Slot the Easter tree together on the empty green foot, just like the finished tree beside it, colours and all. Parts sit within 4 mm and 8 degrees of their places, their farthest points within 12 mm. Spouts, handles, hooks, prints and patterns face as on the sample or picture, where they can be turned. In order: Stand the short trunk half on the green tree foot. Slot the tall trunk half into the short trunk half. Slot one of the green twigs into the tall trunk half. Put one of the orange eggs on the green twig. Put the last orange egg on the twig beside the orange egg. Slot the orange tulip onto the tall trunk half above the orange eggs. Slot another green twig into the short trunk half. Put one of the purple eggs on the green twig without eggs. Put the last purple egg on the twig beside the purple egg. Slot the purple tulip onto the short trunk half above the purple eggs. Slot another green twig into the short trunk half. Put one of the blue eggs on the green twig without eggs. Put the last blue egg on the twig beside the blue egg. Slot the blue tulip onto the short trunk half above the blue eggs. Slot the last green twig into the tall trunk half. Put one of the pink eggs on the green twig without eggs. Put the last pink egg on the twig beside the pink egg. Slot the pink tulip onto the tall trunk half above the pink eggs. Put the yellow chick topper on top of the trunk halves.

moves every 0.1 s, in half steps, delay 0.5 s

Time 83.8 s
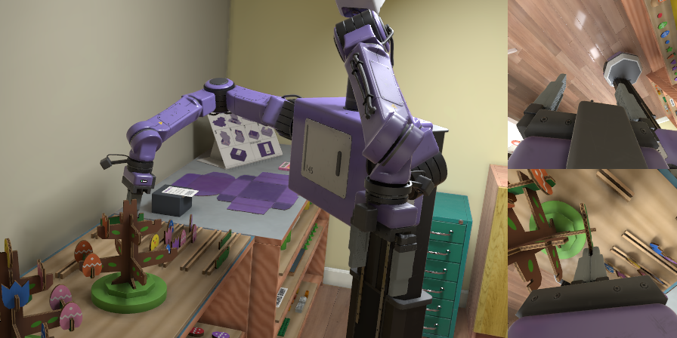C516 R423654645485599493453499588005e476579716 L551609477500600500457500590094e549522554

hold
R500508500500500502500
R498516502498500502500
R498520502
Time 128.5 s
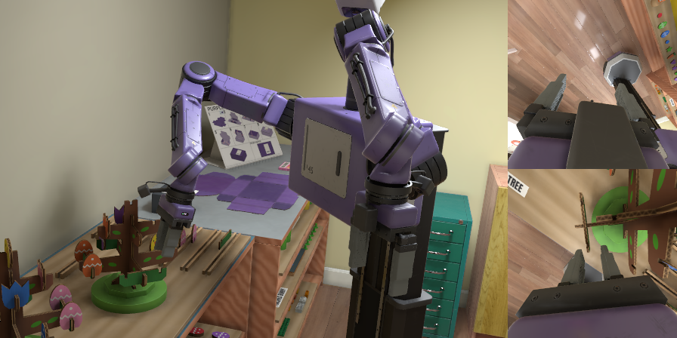C516 R454657603478597490446496584032e463564682 L551609477500600500457500590094e549522554

R457540626511454487500
R449540623511458487500
R444540617509464489500
R447538609507470491500
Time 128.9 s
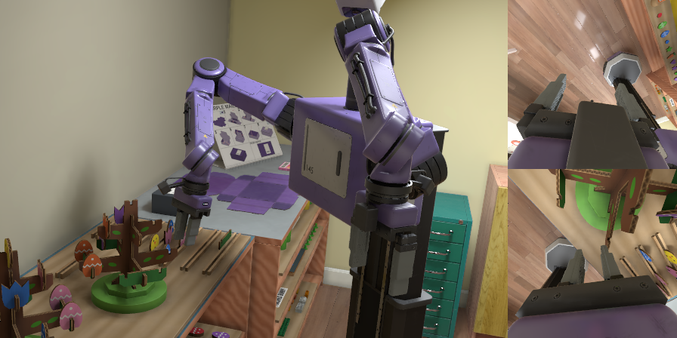C516 R462660626486599493426494567032e470564703 L551609477500600500457500590094e549522554

R458536588506478495500
R470532565504486498500
R483526538
R493520517
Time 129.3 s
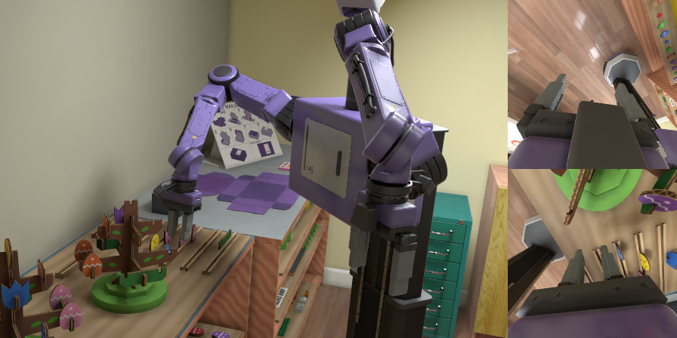C516 R455667650495600497409497542032e481571720 L551609477500600500457500590094e549522554

hold
hold
hold
R500500500
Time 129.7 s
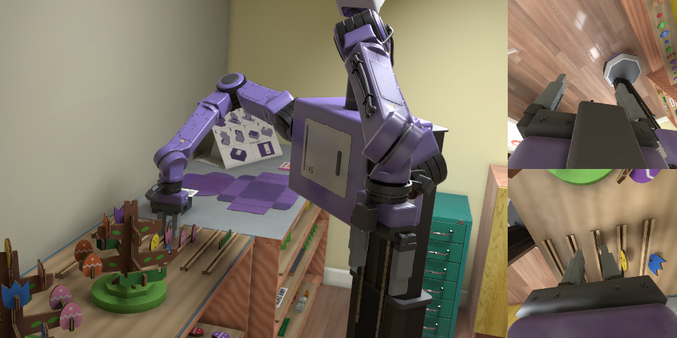C516 R447674666500600499404500527032e488577727 L551609477500600500457500590094e550522554

hold
hold
R500512500
R500526500
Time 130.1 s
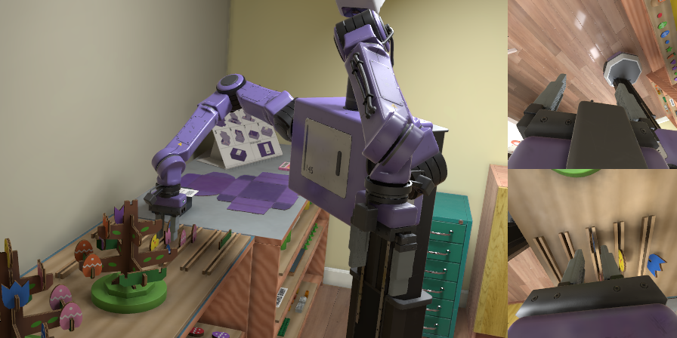C516 R446676668500600500404500526032e487578727 L551609477500600500457500590094e549522554

R500540500
R500542500
R500534500
R498520500
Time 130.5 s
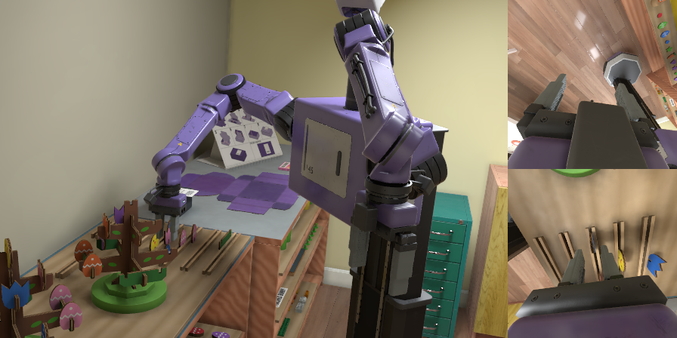C516 R446676668500600500404500526032e487578727 L551609477500600500457500590094e549522554

R500510500
R500504500500500500468
hold
hold
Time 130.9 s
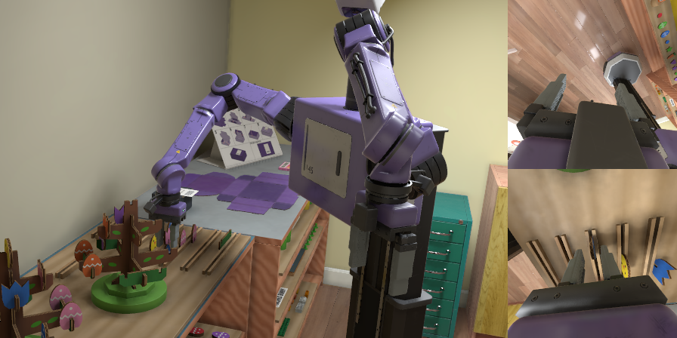C516 R446683668500600500404500526032e483577724 L551609477500600500457500590094e549522554

hold
R500498500
R500486500
R502468498
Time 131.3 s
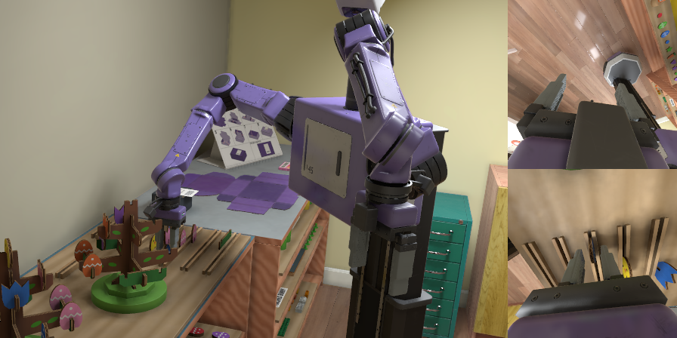C516 R446685668500600500404500526018e482577722 L551609477500600500457500590094e549522554

R507448487500496500500
R516432473500492500500
R531420445498484502500
R543416418498476504500
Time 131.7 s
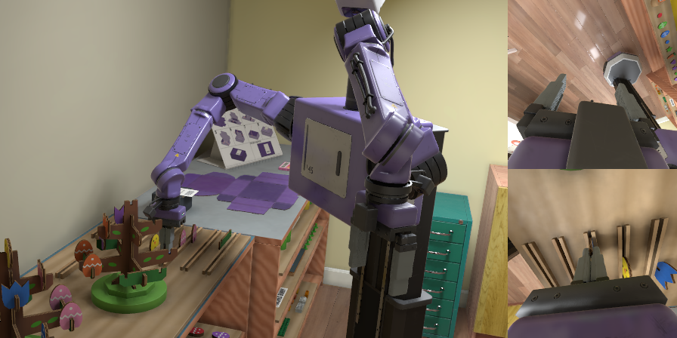C516 R446685668500600500404500526006e482577722 L551609477500600500457500590094e549522554

R550416401499466506500
R549418391499460506500
R540422384499456508500
R531430377499454508500
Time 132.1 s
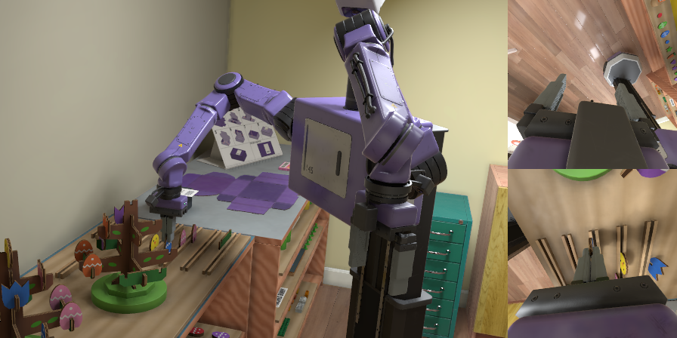C516 R447675665499600500403499523006e485576725 L551609477500600500457500590094e549522554

R517442368499454508500
R502458361497454508500
R482474359497458508500
R470490362499462506500
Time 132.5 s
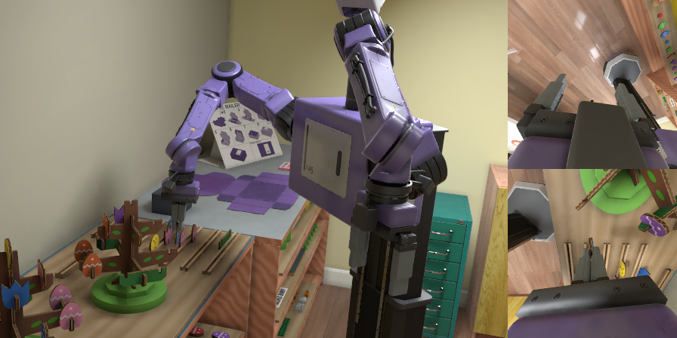C516 R456659647495600499400495501006e482567720 L551609477500600500457500590094e549522554

R467502380498470504500
R474514404498480504500
R480528435496488504500
R489538461496492502500
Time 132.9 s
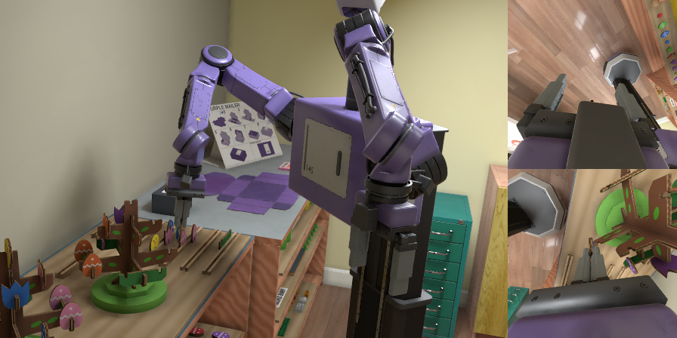C516 R459649622489599497405489472006e473555701 L551609477500600500457500590094e549522554

R492534483
R497524492
R498512498
R500506500
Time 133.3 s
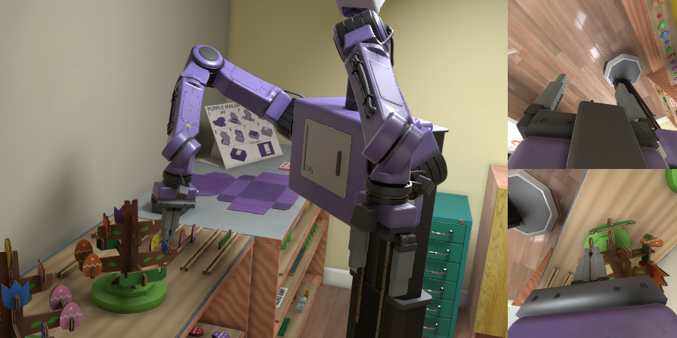C516 R453649602487599495411486456006e467554679 L551609476500600500457500590094e549522554

hold
hold
R500508500502500502500
R502518500502500504500
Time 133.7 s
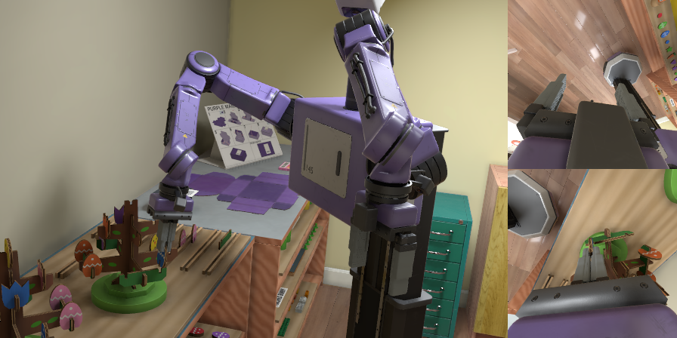C516 R452655598487599494413485454006e464557673 L551609477500600500457500590094e549522554

R502524500
R502524498502500502500
R500520500
R498516500
hold
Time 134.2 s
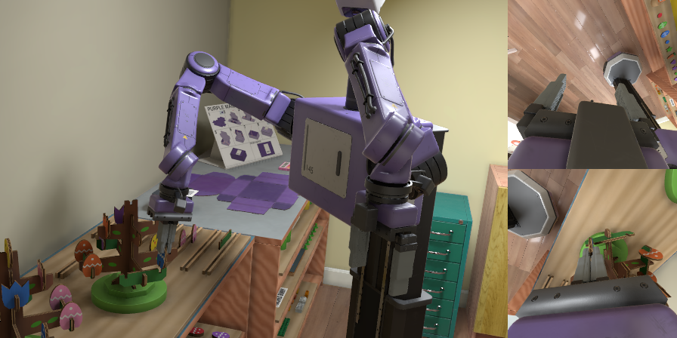C516 R452656598486599494413485454006e464558673 L551609477500600500457500590094e549522554

R498506500
hold
R500502500
hold
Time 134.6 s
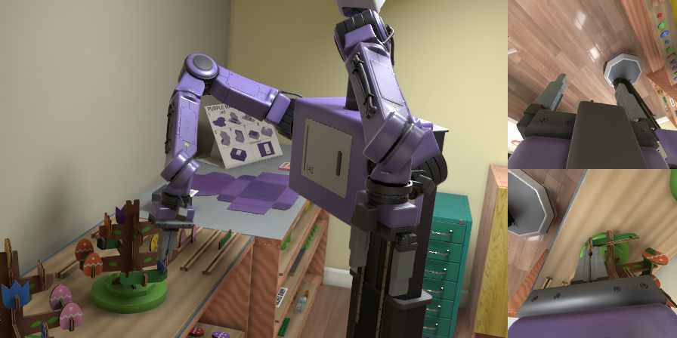C516 R452660598485599496413484453006e464559670 L551609477500600500457500590094e549522554

hold
R502502502500500502500
R502504502500500504500
R502508502
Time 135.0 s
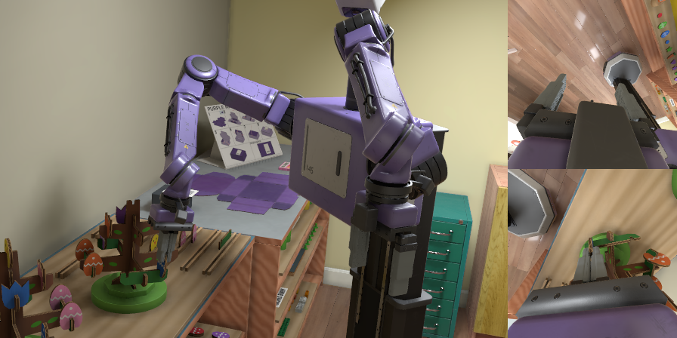C516 R452661598485599495413484454006e463560670 L551609477500600500457500590094e549522554

R500512502
R498516502
R496516500
R496516500
R496512500
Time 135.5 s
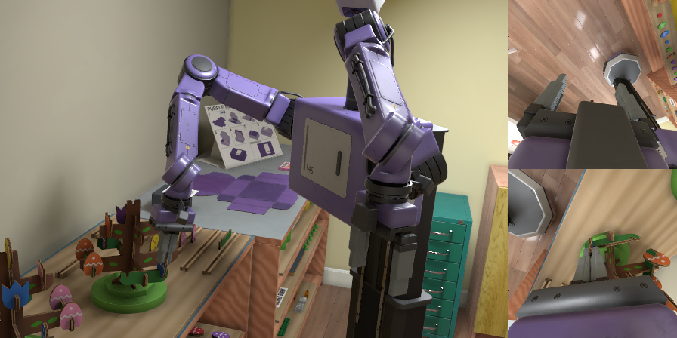C516 R452661598483598495413483453006e463559670 L551609477500600500457500590094e549522554

R498508500
R498504498500502500500
R496502498503502494500
R494498499507502487500
